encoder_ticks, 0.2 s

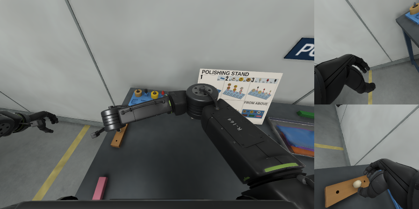R joints 83 -7 -99 96 45 -74 81, 405 205 89, 0 0 -100, 86 50 0, 36, tips 12 15 104, 20 64 105, 5 64 105, -8 34 56, -18 33 50. L joints 104 112 -107 128 60 -61 41, 373 471 142, 0 0 -100, -95 -32 0, 35, tips 12 -15 104, 20 -63 105, 5 -63 105, -8 -34 56, -18 -33 50. Torso joints 740. Base. Head 0 48. Camera 131 3 558, 67 0 -74, 0 -100 0
2993,1965,920,3137,2565,1202,2974,36,12,15,104,20,64,105,5,64,105,-8,34,56,-18,33,50,3235,3318,835,3500,2735,1356,2516,35,12,-15,104,20,-63,105,5,-63,105,-8,-34,56,-18,-33,50,740,0,0,2048,2047,2594

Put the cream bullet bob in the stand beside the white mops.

2991,1965,918,3137,2563,1204,2975,36,12,15,104,20,64,105,5,63,105,-8,34,56,-17,33,50,3235,3318,835,3500,2735,1356,2516,35,12,-16,104,20,-64,105,5,-63,105,-8,-34,55,-18,-33,50,740,0,0,2048,2047,2594
